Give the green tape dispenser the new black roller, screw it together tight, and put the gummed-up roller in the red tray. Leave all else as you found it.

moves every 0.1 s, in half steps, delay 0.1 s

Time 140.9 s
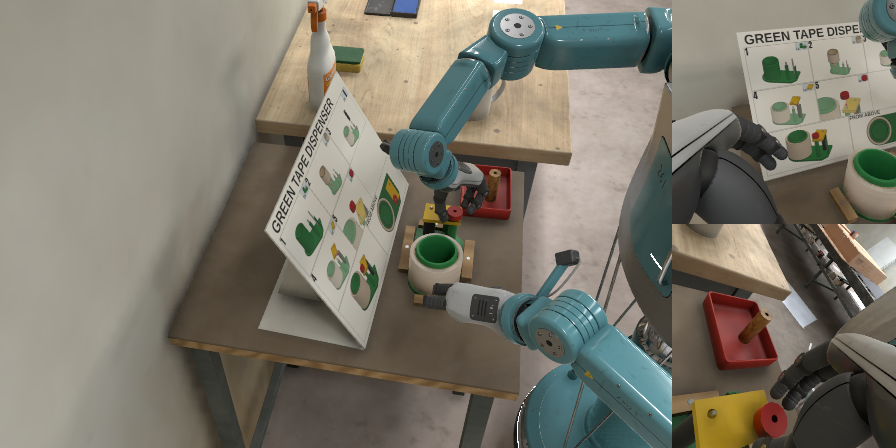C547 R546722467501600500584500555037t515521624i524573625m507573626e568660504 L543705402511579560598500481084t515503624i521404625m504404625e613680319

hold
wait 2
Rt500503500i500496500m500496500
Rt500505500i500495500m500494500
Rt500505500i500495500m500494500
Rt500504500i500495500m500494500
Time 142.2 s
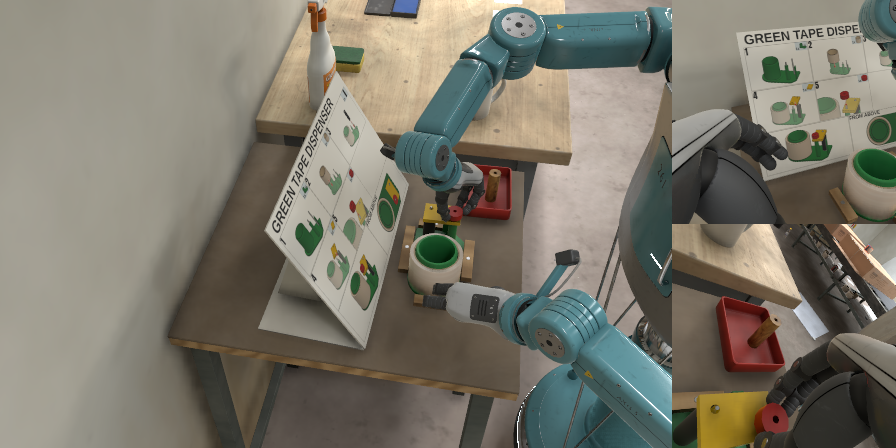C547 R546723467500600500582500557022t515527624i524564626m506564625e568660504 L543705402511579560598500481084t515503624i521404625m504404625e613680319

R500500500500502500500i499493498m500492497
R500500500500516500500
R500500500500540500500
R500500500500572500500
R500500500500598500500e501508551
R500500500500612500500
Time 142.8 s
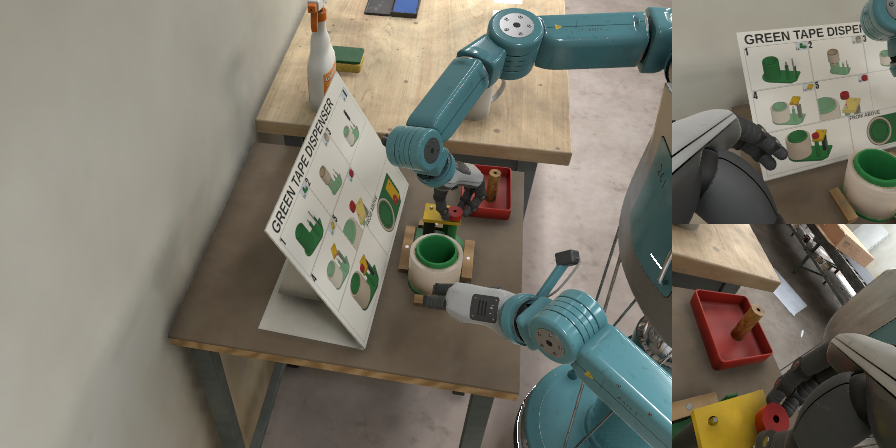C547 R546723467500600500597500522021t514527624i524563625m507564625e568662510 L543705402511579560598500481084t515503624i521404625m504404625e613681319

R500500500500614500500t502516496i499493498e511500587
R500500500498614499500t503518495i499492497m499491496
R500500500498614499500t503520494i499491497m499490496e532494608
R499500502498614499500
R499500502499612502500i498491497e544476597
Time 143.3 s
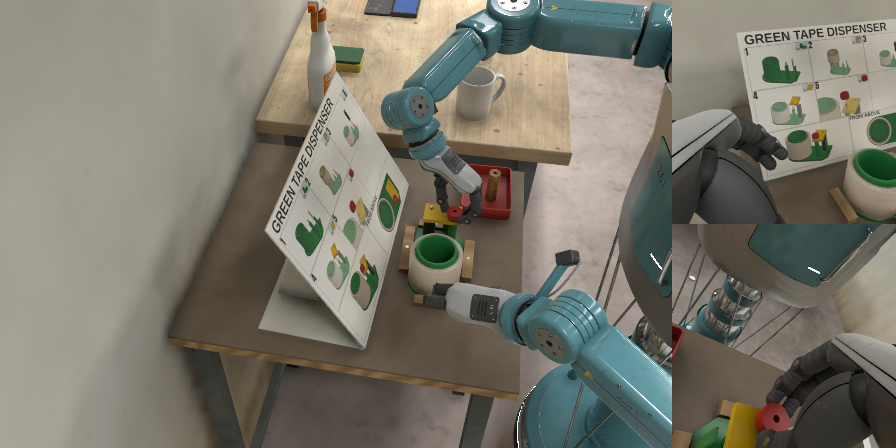C547 R546723467500600501569500427020t514528624i524563625m506563625e574661535 L543705402511579560598500481084t515503624i521404625m504404625e613680319

R500500500499608502500
R500500500498604501500
R500500500498586501500e529448536
R500500500498566499500e517436512
R500500500500556500500
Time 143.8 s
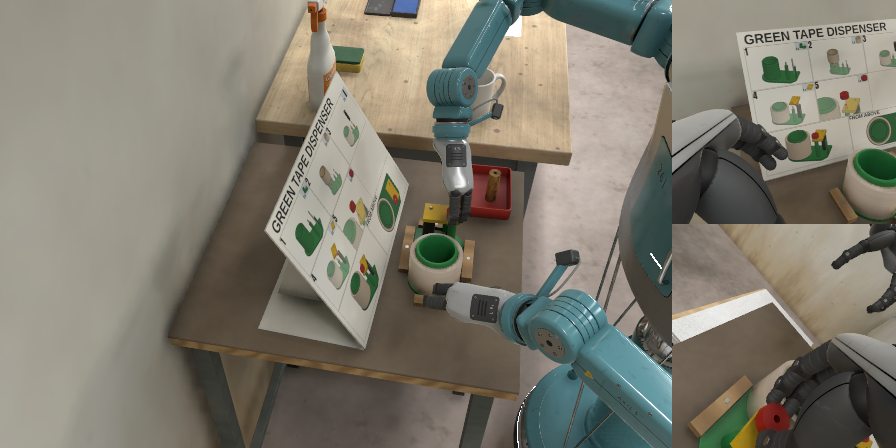C547 R546723467500600501486501401020t514528624i524563625m506563625e583649548 L543705403511579560598500481084t515503624i521404625m504404625e613680319

R500500500500554500500
R502500501500550500500
R504500499499548498500t503519494e503474490
R502500499499546498500t502513497i499493498m500493498e502522515
R500500500500548500500t503515496m500492497
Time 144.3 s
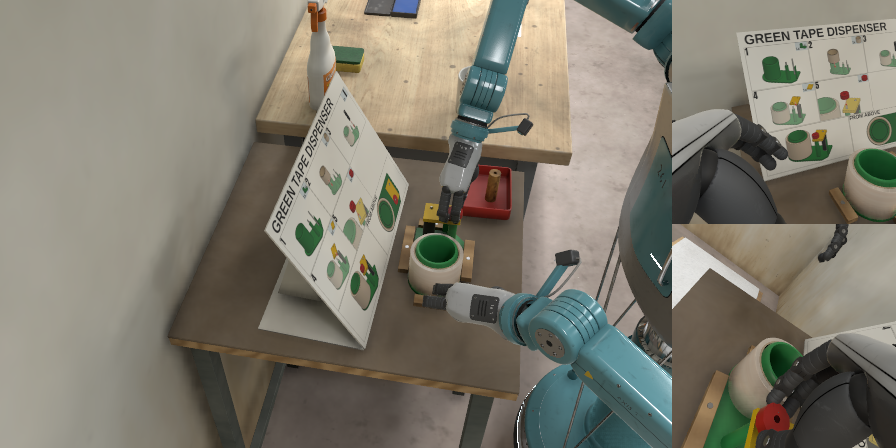C547 R546723467501600500444501417021t514528624i524563625m506563625e584640546 L543705402511579560598500481084t515503624i521404625m504404625e613680319

R500500500499550502500t503518495i499492498m500491497
R500502500500568500500t504519494i498490497m500490496
R500502500500592500500e473526467
R500500500500608500500
R500500500500614500500e455514415
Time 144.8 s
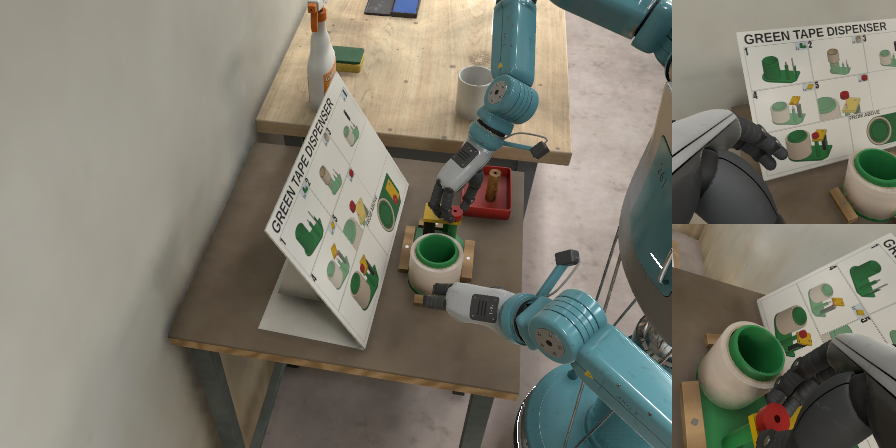C547 R546723467500600500406500467020t514528624i524563625m506564626e579647541 L543705403512579560598500481084t515503624i521404625m504404625e613681319

R500500500500616500500
R500500500502614501500e461516400
R502500499502594499500
R502500499502564499500
R502500501502536499500
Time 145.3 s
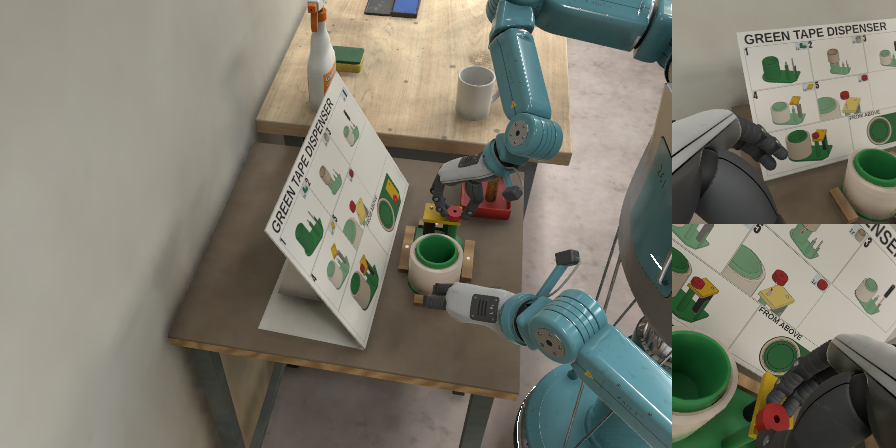C547 R546723467500600499417500556021t515528624i524563625m506564625e570651521 L543705402511579560598500481084t515503624i521404625m504404625e613681319

hold
Rt502513497i499493498m500493498
R502500501500500500500
hold
Rt502512497i499494498
Rt501506499i499497499m500497499
R500500500500498500500t500499500i499500500m500501500
R500498500500496500500i500501500m500501500
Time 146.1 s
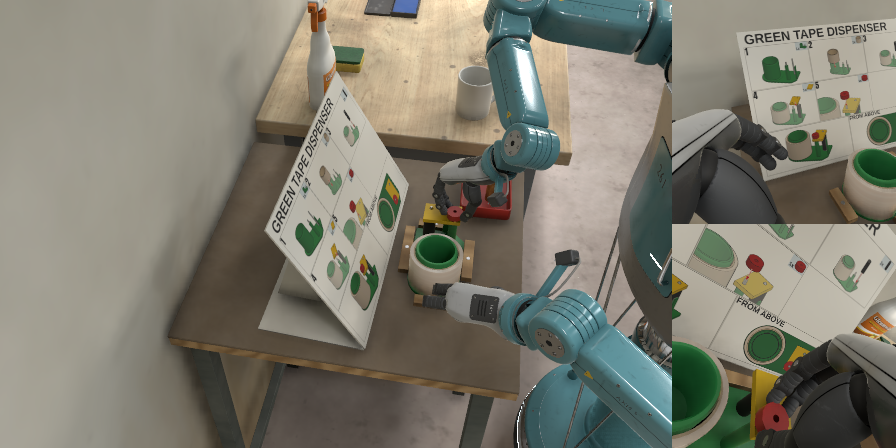C547 R546723467500600500423500564022t515527624i524564625m507564626e570651519 L543705402511579560598500481084t515503624i521404625m504404625e613681319

R502498501500494500500t500498500i500501500m500502500
R500498500500486500500t500498500i500502500m500502500
R500498500500472500500t500496500i500503500m500504500
R500498500500444500500t500495500i500508500m500508500e514482544
R500500500500412500500t500497500i500506500m500506499
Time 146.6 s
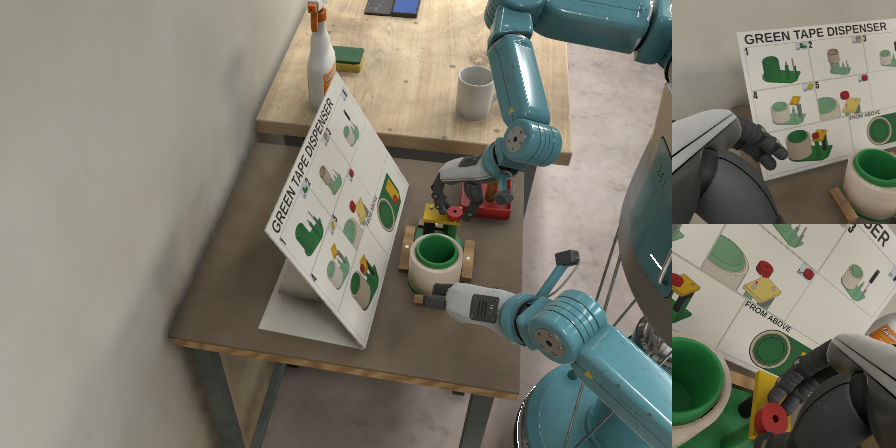C547 R546722467500600500413500550030t515523624i524568626m507569626e572650525 L543705402511579560598500481084t515503624i521404625m504404625e613680319

R500500500501392498500m500503499e535482590
R500500500500386500500
R500498500498388499500e547490587
R502500501499390498500
R500500500498406499500e530468532
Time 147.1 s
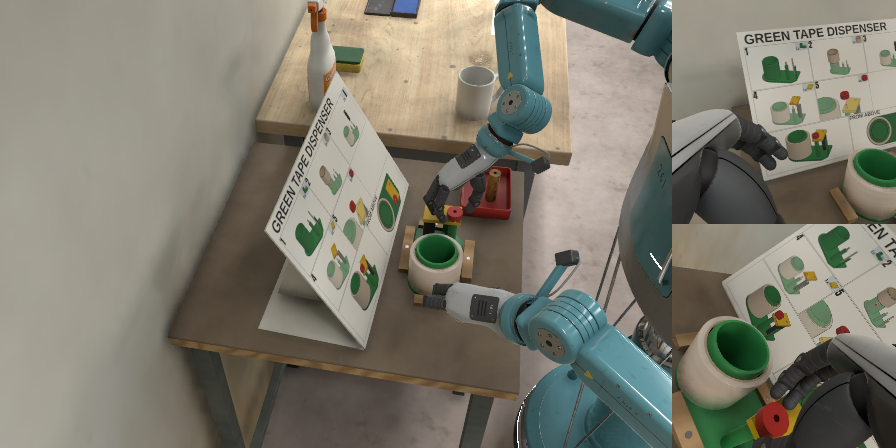C547 R546722467500600501410501457037t515521624i524573626m507573625e582646545 L543705402511579560598500481084t515503624i521404625m504404625e613680319

R498498499498428501500
R498498499498444499500
R498500501500450500500e502484494
R498500501500450500500e500512506
R498500501500446500500
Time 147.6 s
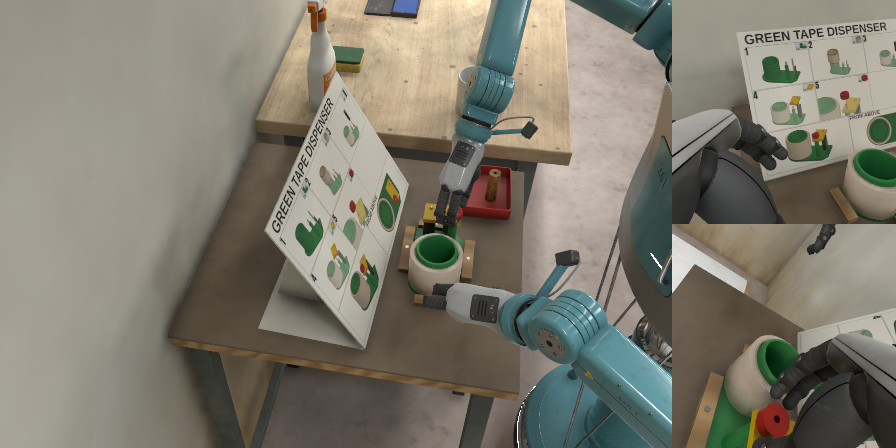C547 R546722467500600501451500413037t515521624i524573626m507573625e584641546 L543705402511579560598500481084t515503624i521404625m504404625e613680319

R500500500500442500500
R500500500500442500500
R502500501500436500500
R500500500500418500500e475550472
R500502500500400500500
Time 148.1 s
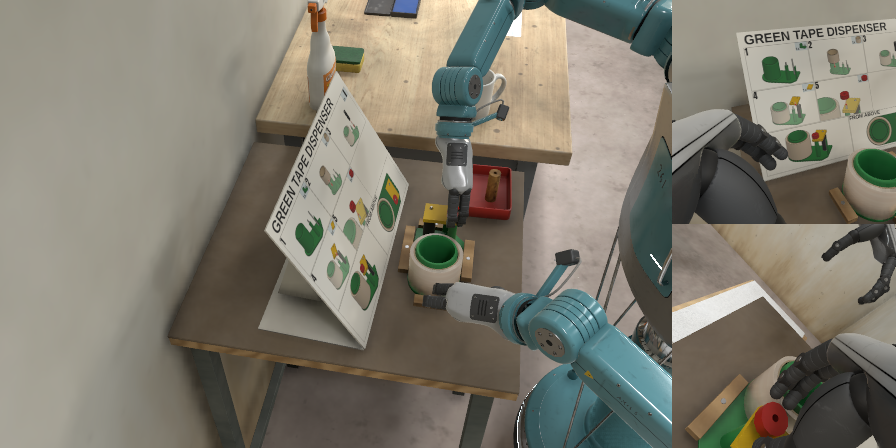C547 R546722467500600501504501400037t515521624i524573626m507573625e580656546 L543705402511579560598500481084t515503624i521404625m504404625e613680319

R501502498500390500500e455534422
R501502498500386500500
R501498498500386500500e459512395
R500500500502386501500
R500500500504386501500
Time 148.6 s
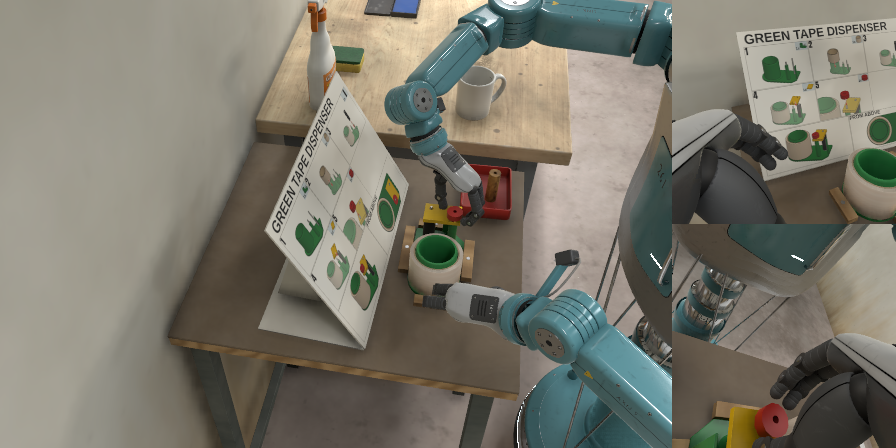C547 R546722467500600499586499449037t515521624i524573626m507573625e570662523 L543705402511579560598500481084t515503624i521404625m504404625e613680319

R500502500504386501500e484496401
R500502500503386503500
R498502501503392503500e498482437
R498502501503420503500
R498502501501450502500
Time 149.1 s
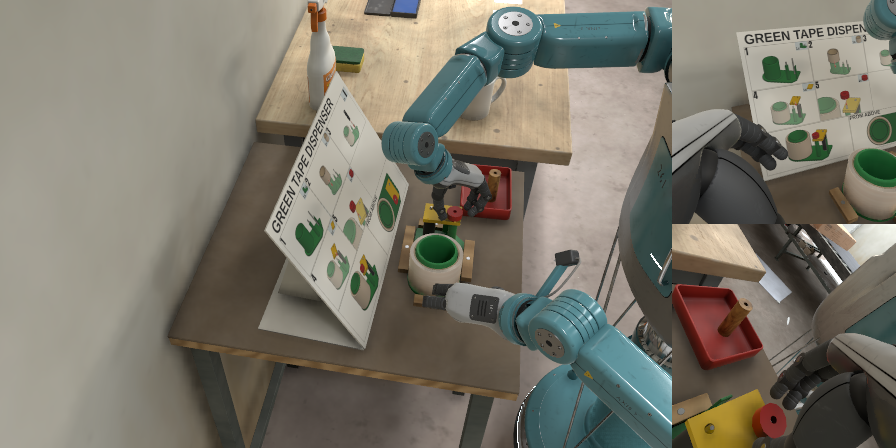C547 R546722467501600499590500545037t515521624i524573626m507573625e568660504 L543705402511579560598500481084t515503624i521404625m504404625e613680319

R498502501502476501500
hold
hold
R500500500499502502500t500501500i500498500
Rt500506500i500494500m500495500
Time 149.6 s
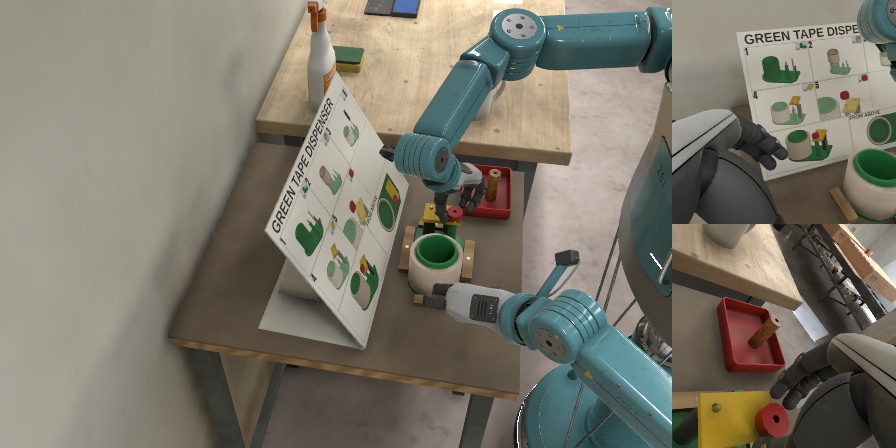C547 R546723467501600500582499558037t515521624i524573626m507573625e568660503 L543705402511579560598500481084t515503624i521404625m504404625e613680319

Ri500494500
Rt500505500i500494500m500495500
Rt500499500i500494500m500495500
Rt500499500i500494500m500495500
Ri500499500m500495500
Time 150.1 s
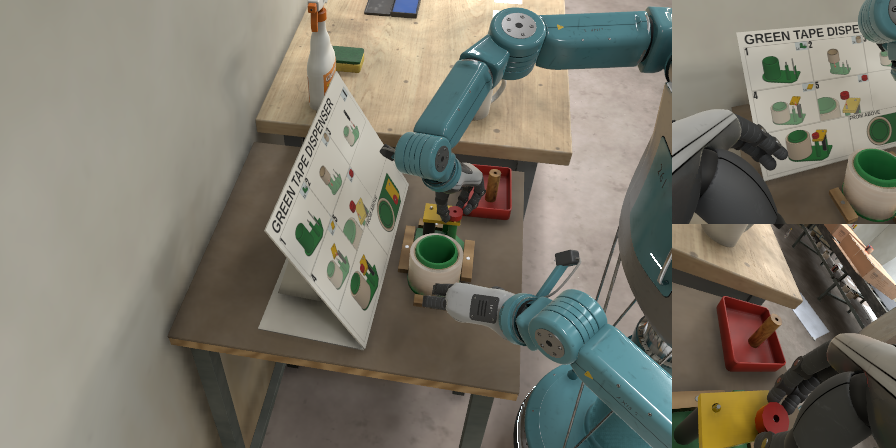C547 R546723467500600500582500557026t515525625i524565626m507566625e568660504 L543705402511579560598500481084t515503624i521404625m504404625e613680319

Ri500500499m500495500
Rt501505499i499495498m500498499
Rt501512498i499491498m500495498
Rt502518495i498488497m499492496
R500500500500510500500
R501500498500526500500t502513496i498491497m499494497
R501500498500556500500
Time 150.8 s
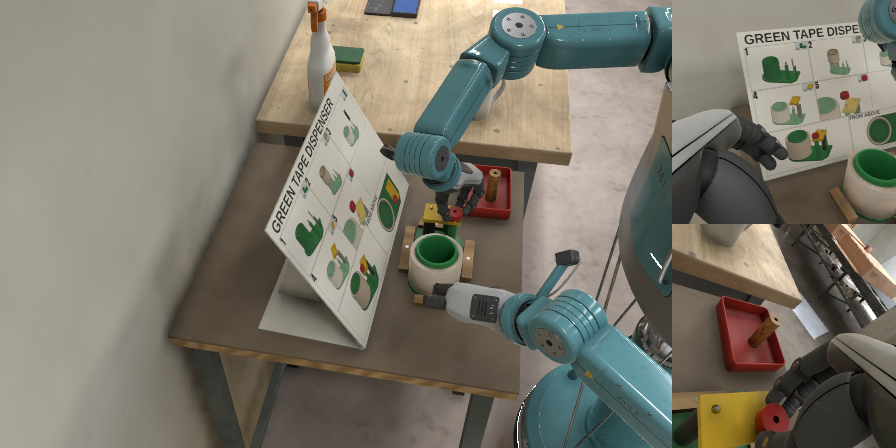C547 R546723467500600500585500553021t515527624i524563626m506563625e568660504 L543705402511579560598500481084t515503624i521404625m504404625e613680319

R501500498500588500500t501513497e500508540
R500502500500606500500
R500500500498612499500e509504582
R500500500498614499500t501514496
R498500499500614500500t502517496i499490497m500494498e527498604
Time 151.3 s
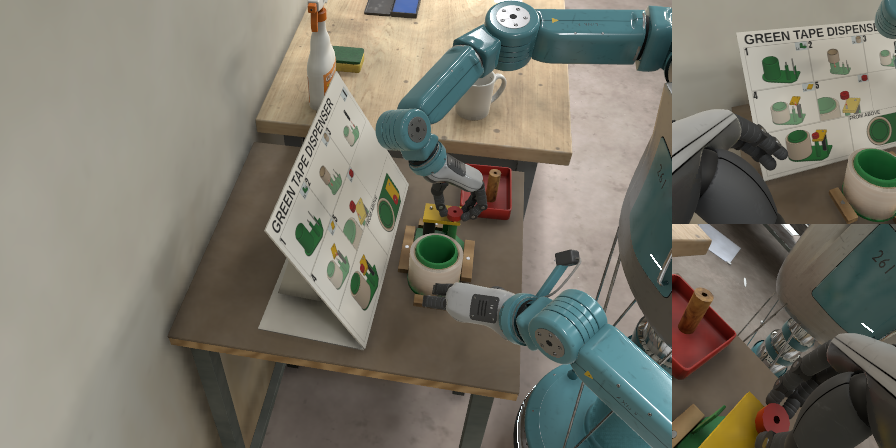C547 R546723467500600500596500471022t514526624i524562625m506563625e570662521 L543705402511579560598500481084t515503624i521404625m504404625e613680319

R498500499500614500500t502518495i499489497m500493497e533490604
R499500502499614502500t502519495m500492497
R499500502498610501500e544476591
R500500500498606501500i497489496
R500500500498594501500e534454548
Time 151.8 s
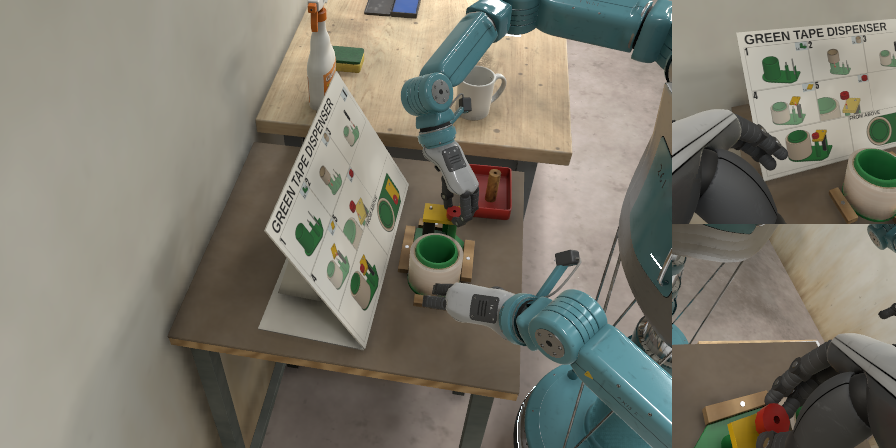C547 R546723467500600501525501403021t514527624i525562626m506563625e579657545 L543705402511579560598500481084t515503624i521404625m504404625e613681319

R502500501498574501500
R502500501500560500500e512436502
R500500500500554500500
R500500500500552500500t504519494
R502500501498548499500e502442471
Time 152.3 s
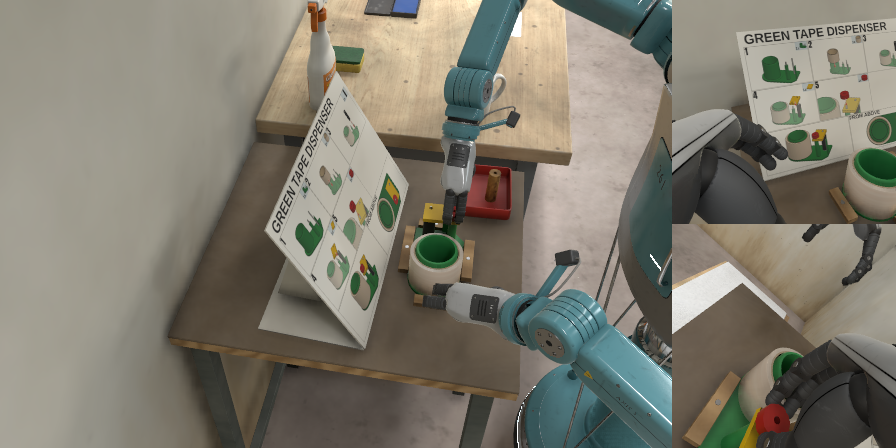C547 R546723467500600501463500407021t513526624i524562625m506563625e583640545 L543705402511579560598500481084t515503624i521404625m504404625e613681319

R504502501499546498500t503513497i499492498m500495499e502484494
R502500499501546498500t503514496i498491497m500495498e501528519
R500500500500546500500t503516496i498490497m500494498
R499502502500550500500t504519495i498488496m500492497
R500502500500572500500
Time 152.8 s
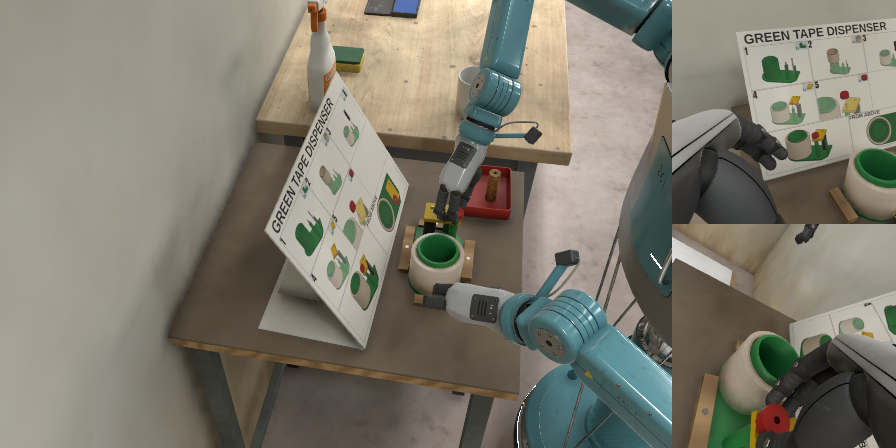C547 R546723467500600500429500430021t514527624i524562626m506563625e583643546 L543705403512579560598500481084t515503624i521404625m504404625e613681319

R500502500500596500500e470526462
R500500500500610500500
R501500498500614500500e455512415
R501502498502614501500
R502502499502612499500e463516401
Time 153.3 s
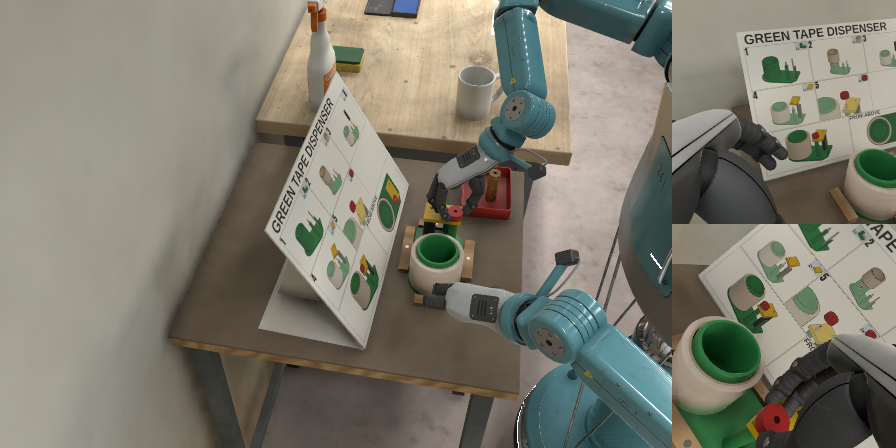C547 R546723467500600499401500511021t514527624i525562626m506563625e574648530 L543705402511579560598500481084t515503624i521404625m504404625e613680319

R504500499502588499500
R502500499502560499500
R502500499501530498500
R502500499501512498500
hold
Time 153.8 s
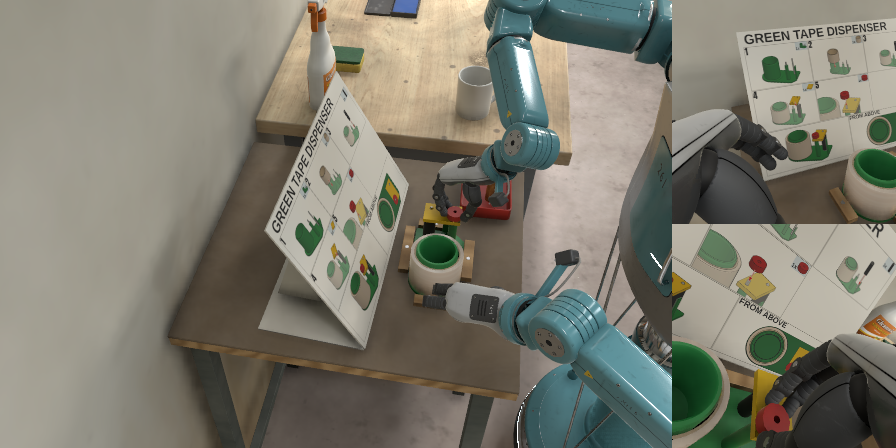C547 R546723467500600500423500563021t514527624i525562626m506563625e570651519 L543705403511579560598500481084t515503624i521404625m504404625e613680319

hold
R502500499501498498500t502510497i498493498m500496498
R502500499500496500500t500501500i500499500m500499500
R502498499500496500500t500499500i500501500m500501500
R502498499501494498500t500499500i500501500m500501500
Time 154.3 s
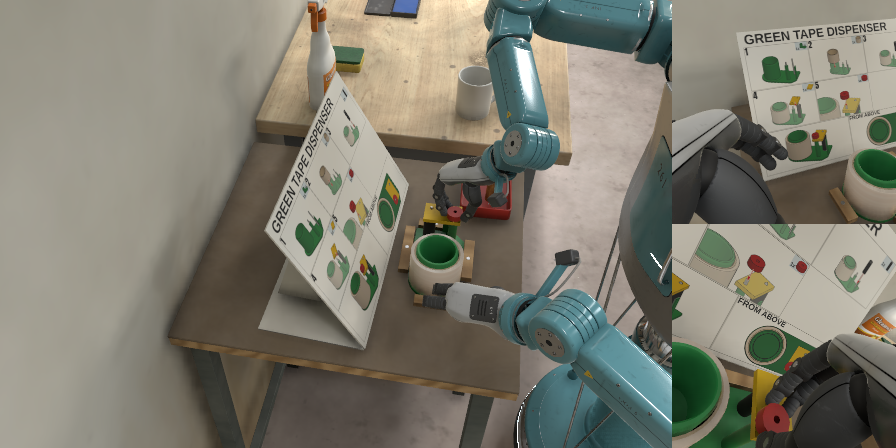C547 R546723467499600500422499563023t514526624i525563626m506564626e570651519 L543705402511579560598500481084t515503624i521404625m504404625e613680319

R502498501501482498500t500498500i500501500m500502500
R502498501500466500500t500497500i500502500m500502500
R500500500500434500500t500494500i500509499m500508499e516482551
R500500500501404498500t501496500i499509499m500507499
R499500502501390498500t501498500i499505499
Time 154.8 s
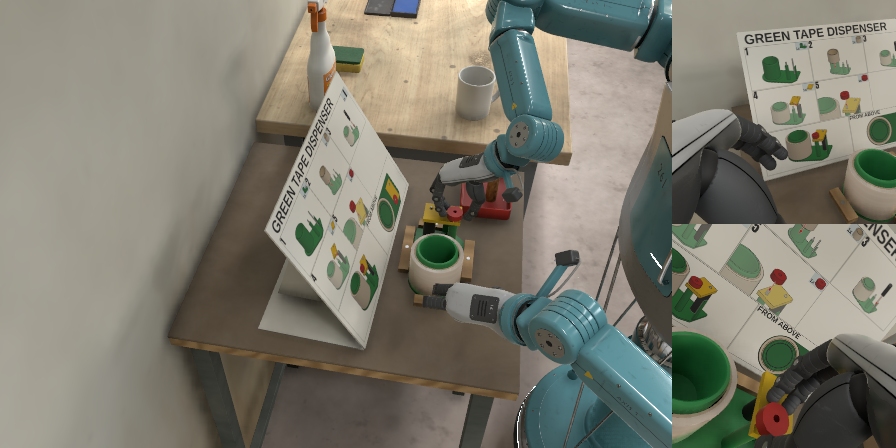C547 R546723467500600500405500530034t514521624i525570626m506571625e573648530 L543705402511579560598500481084t515503624i521404625m504404625e613680319

R501500502500386500500m500501500e544494595
R502500501498388499500
R502500501499392498500e539478556 Le500502500
R499498502498412499500
R498498499498436501500e513458500
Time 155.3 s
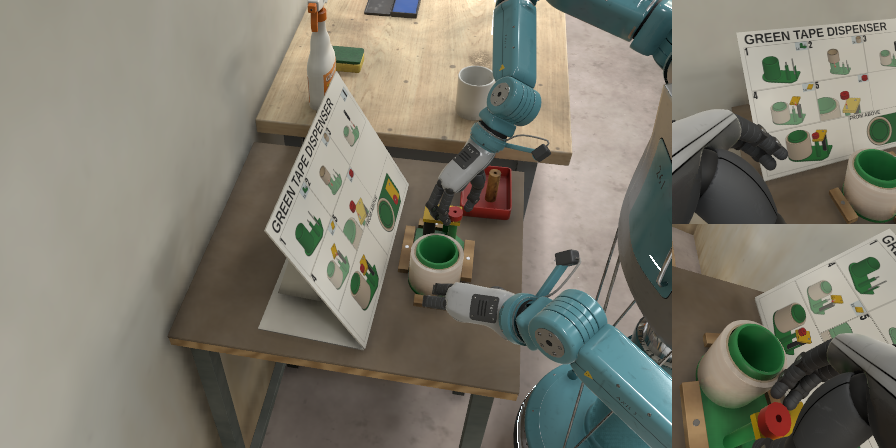C547 R546723467501600501423501437038t515520624i524573625m506573625e583644547 L543705402511579560598500481084t515503624i521404625m504404625e613681319

R498500499498448499500
R496498501500452500500e501478490
R496500501500452500500e499520510
R498500501500448500500
R499500502500446500500
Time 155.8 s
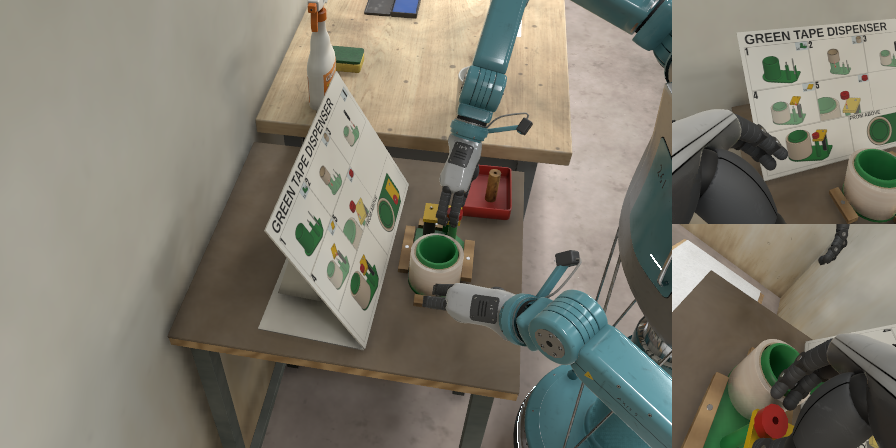C547 R546723467500600500460500408038t515520624i524573625m506573625e583643547 L543705402511579560598500481084t515503624i521404625m504404625e613681319

R502500501500444500500
R502502499500436500500
R500502500500418500500e477552474
R500500500500400500500
R501500498500390500500e458530425
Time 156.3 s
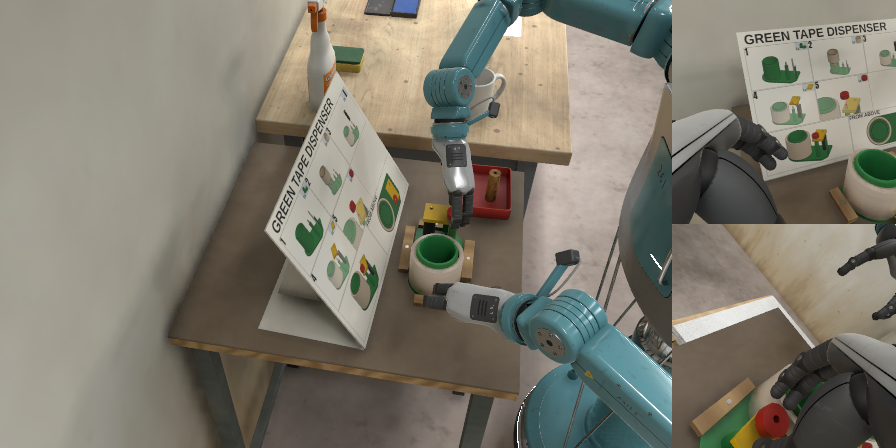C547 R546723467500600500522500402038t515520624i524573625m506573625e578658543 L543705403511579560598500481084t515503624i521404625m504404625e613681319

R501502498500386500500
R501500498502386501500
R500502500502386501500e468506392
R500500500502386501500
R498500499503386503500
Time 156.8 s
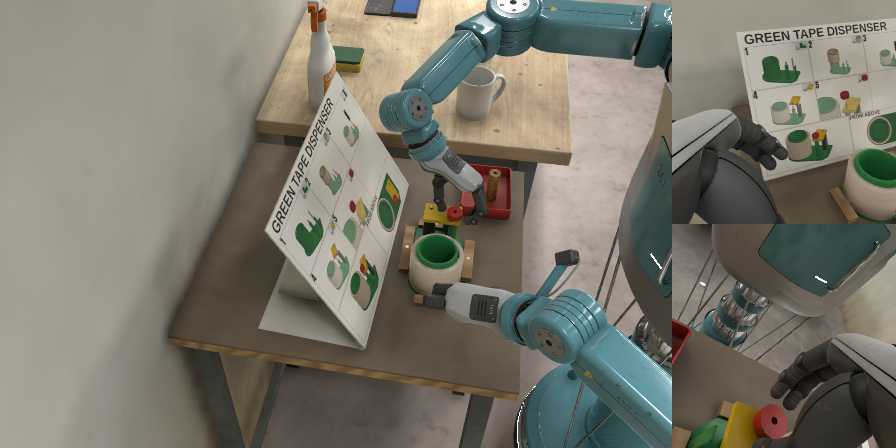C547 R546723467501600499595499469038t515520624i524573625m506573625e569662517 L543705402511579560598500481084t515503624i521404625m504404625e613680319

R498502499503386503500e493488419
R498502501503392503500
R498502501503420503500
R499502502502452501500
R499502502502478501500
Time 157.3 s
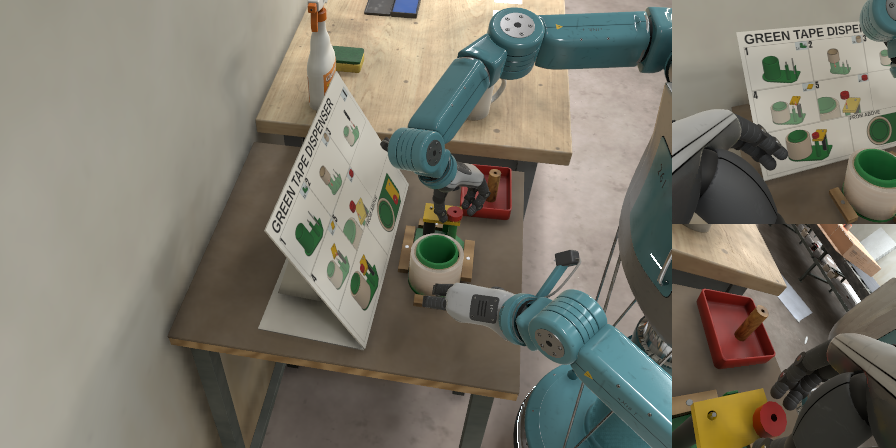C547 R546723467501600499585500552038t515520624i524573625m506573625e568660504 L543705402511579560598500481084t515503624i521404625m504404625e613681319

hold
hold
Rt500503500i500498500m500498500
Rt500505500i500496500m500496500
Rm500496500
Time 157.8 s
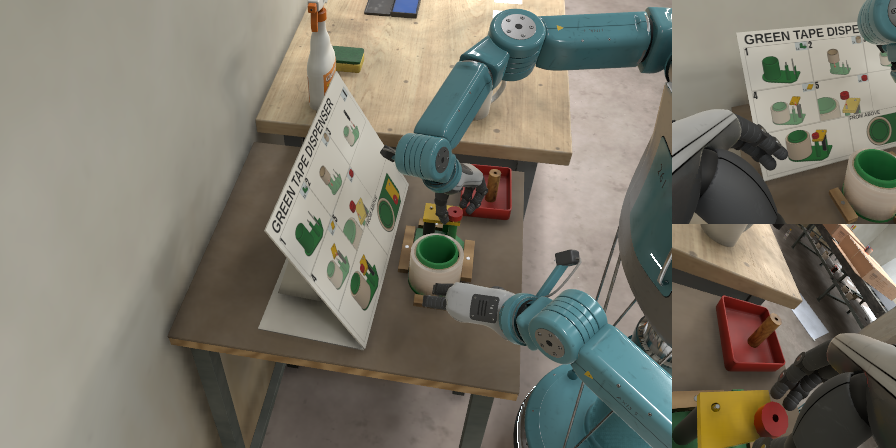C547 R546723467500600500582500557033t515523624i524571625m506571625e568660503 L543705402511579560598500481084t515503624i521404625m504404625e613681319

Rt500504500i500496500m500496500
Rt500503500i500497500m500496500
Rt500504500i500497500m500496500
Rt500498500i500496500m500496500
Rt500498500m500496500
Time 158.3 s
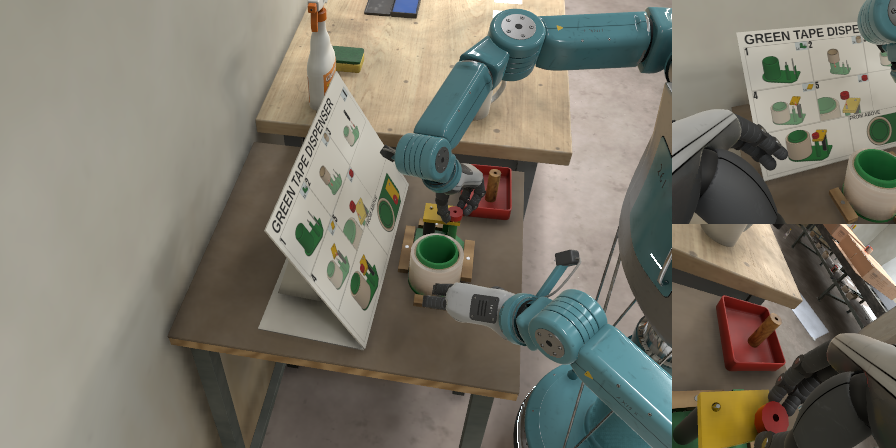C547 R546723467500600500582500557025t515524624i524565625m506564625e568660503 L543705402511579560598500481084t515503624i521404625m504404625e613681319

Ri500496500m500496500
Rt501506499i500499500m500499499
Rt501514497i499496499m500496498
Rt502520495i499493498m500493497
R500500500500504500500i499492497m500492497
R500500500500520500500t501519495i499490497m500491497
R499500502500544500500e500502515
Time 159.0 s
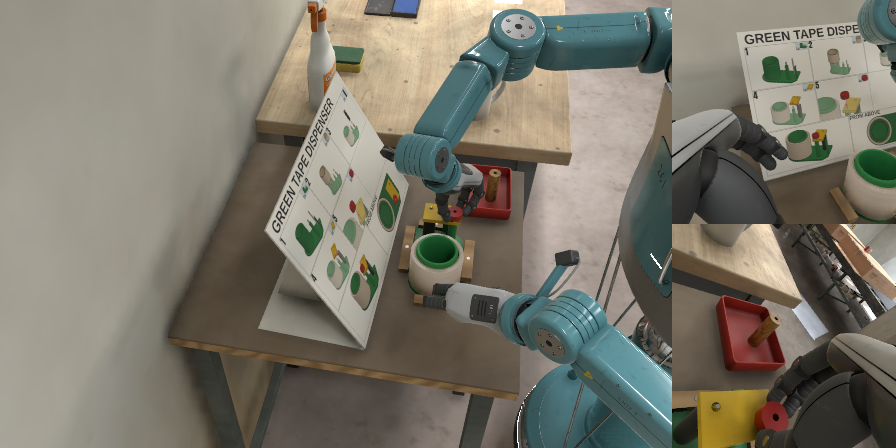C547 R546723467500600500583500555021t515528624i524564625m506563625e568661504 L543705402511579560598500481084t515503624i521404625m504404625e613681319

R499500502500576500500
R500500500499600502500t503519494
R500500500500612500500e506506575
R499500502498614499500
R500500500498614499500e520498600
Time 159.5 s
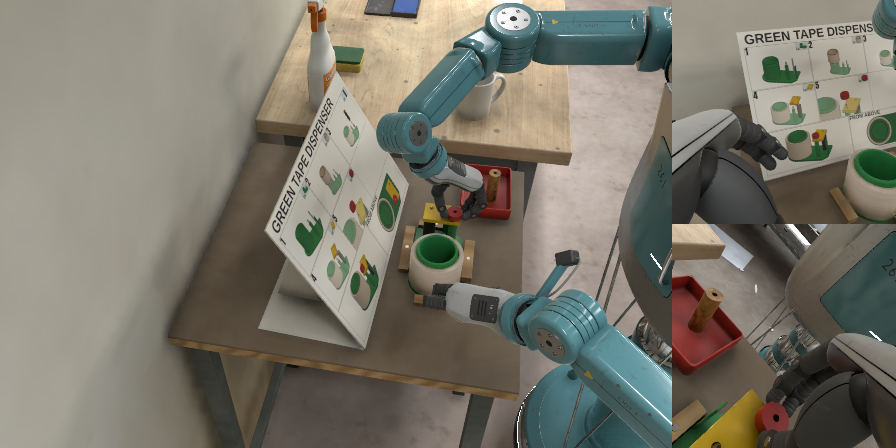C547 R546723467500600501598500479020t513528624i525563625m507563625e569662519 L543705402511579560598500481084t515503624i521404625m504404625e613681319

R500500500500614500500
R500500500500614500500e540484604
R500500500498612501500t505519494m499490496
R502500501498606501500e545464580
R502500501498600501500
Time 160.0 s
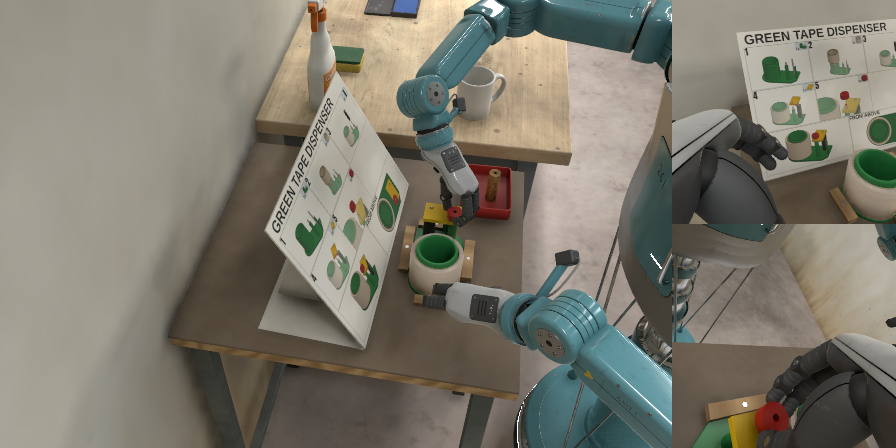C547 R546723467500600501532501405020t514528624i525563625m506563625e579657544 L543705402511579560598500481084t515503624i521404625m504404625e613681319

R502500501500582500500
R502500499498562499500e515448511
R501500498499550502500e508436494
R502500499499546502500e506424479
R502500501500544500500e503430470
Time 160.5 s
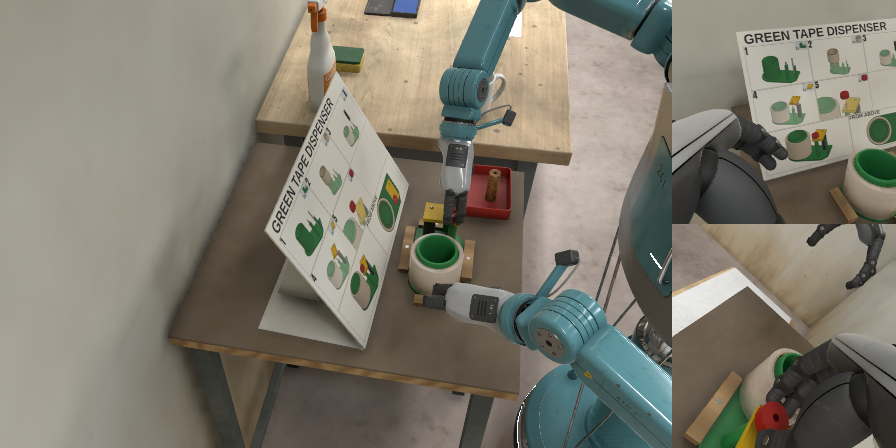C547 R545723467500600500472500404020t515528624i525563625m506563625e583646547 L543705403512579560598500481084t515503624i521404625m504404625e613680319

R504502501501544498500e503464484
R504502499501544498500e502506507
R502500499500546500500e500536521
R500500500500546500500e497550522
R500502500499546502500e495552515 Le500502500
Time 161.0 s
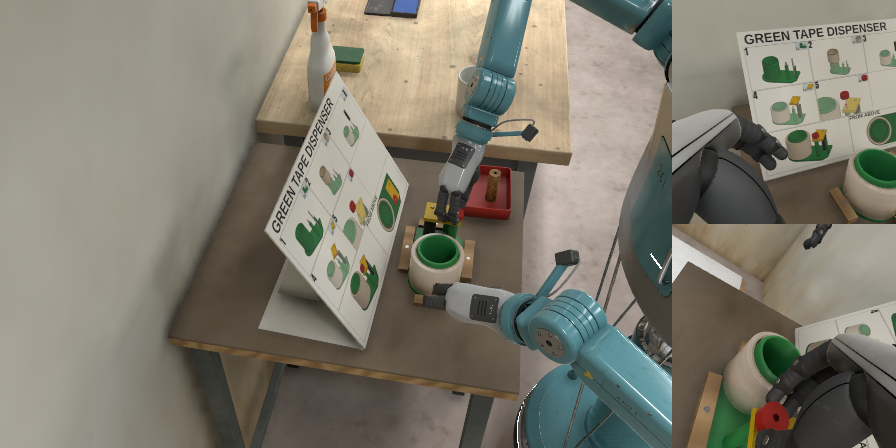C547 R546723467501600500433501425020t515528624i525563625m506563625e583643547 L543705403511579560598500481084t515503624i521404625m504404625e613680319

R500500500499548502500
R500500500500546500500
R501500498502530501500
R501500498502512501500
hold
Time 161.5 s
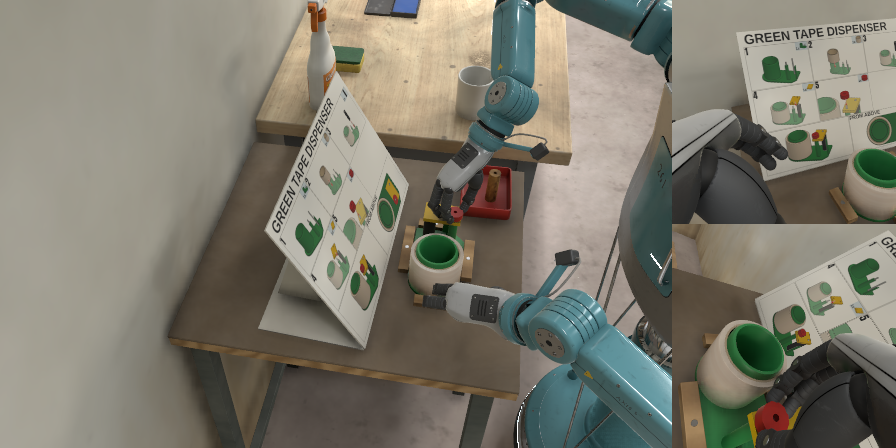C547 R546723467500600500412500452020t515528624i525563625m506563625e581648546 L543705402512579560598500481084t515503624i521404625m504404625e613681319

hold
Rt502511497i499495498m500495498
R500500500500498500500t500501500i500499500m500499500
R500498500500496500500t500499500i500501500m500501500
R500498500500492500500t500499500i500502500m500502500
R500500500500478500500t501499500i500502500m500502500
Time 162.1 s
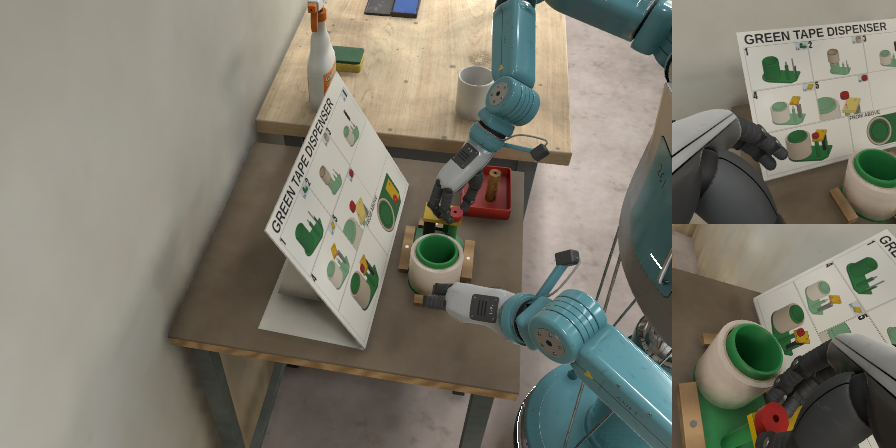C547 R546723467500600500413500451024t514526624i525565625m506564625e582648547 L543705402511579560598500481084t515503624i521404625m504404625e613681319

R500500500500464500500t501498500i500503500m500502500
R502500501500454500500t501494500i500507500m500508500e507474504
R502500501500450500500t500495500i499506500m500509500
R500500500500448500500t500497500m500506500
R498500499500448500500m500501500e499482489
